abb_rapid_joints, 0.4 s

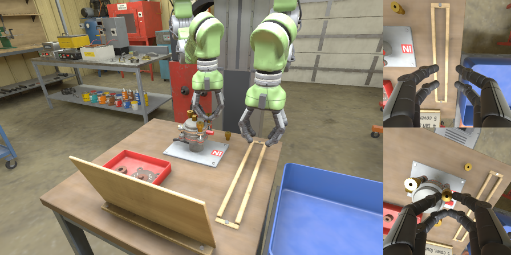R joints -38 -17 65 66 118 151 44, 393 43 957, 0 0 -100, -37 93 0, 18, tips 19 -17 147, 18 17 147, -18 7 143, -18 -6 143. L joints 4 -21 62 74 116 153 22, 450 221 946, 0 -1 -100, 0 100 -1, 31, tips 19 24 146, 18 -24 146, -18 -24 147, -18 24 146. Torso joints 777. Base. Camera 973 296 1251, -77 -42 -47, -45 89 -5
T_ROB_R: MoveAbsJ [-37.5,-17.3,65.1,66.3,117.5,151.0,43.5], vmax, fine, tool0;
T_ROB_R: g_MoveTo 17.6;
T_ROB_R: Set_thumb [18.7,-16.7,146.8];
T_ROB_R: Set_index [18.4,16.9,146.8];
T_ROB_R: Set_middle [-18.4,7.5,143.4];
T_ROB_R: Set_ring [-18.4,-5.5,143.1];
T_ROB_L: MoveAbsJ [3.8,-21.0,61.5,74.4,115.8,153.2,22.0], vmax, fine, tool0;
T_ROB_L: g_MoveTo 31.3;
T_ROB_L: Set_thumb [18.7,23.6,146.3];
T_ROB_L: Set_index [18.4,-23.7,146.4];
T_ROB_L: Set_middle [-18.4,-23.5,146.7];
T_ROB_L: Set_ring [-18.4,23.5,146.2];
Set_torso [777.1];
Set_base [0.0,0.0,0.0];

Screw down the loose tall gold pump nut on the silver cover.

T_ROB_R: MoveAbsJ [-39.8,-21.3,73.0,59.9,122.4,144.6,5.6], vmax, fine, tool0;
T_ROB_R: g_MoveTo 24.9;
T_ROB_R: Set_thumb [18.7,-21.0,146.9];
T_ROB_R: Set_index [18.4,21.1,147.0];
T_ROB_R: Set_middle [-18.4,11.4,143.5];
T_ROB_R: Set_ring [-18.4,-9.5,143.2];
T_ROB_L: Set_thumb [19.2,23.4,146.3];
T_ROB_L: Set_index [18.4,-23.4,146.3];
T_ROB_L: Set_middle [-18.4,-23.8,146.7];
T_ROB_L: Set_ring [-18.4,23.4,146.3];
Set_base [0.0,0.1,0.0];
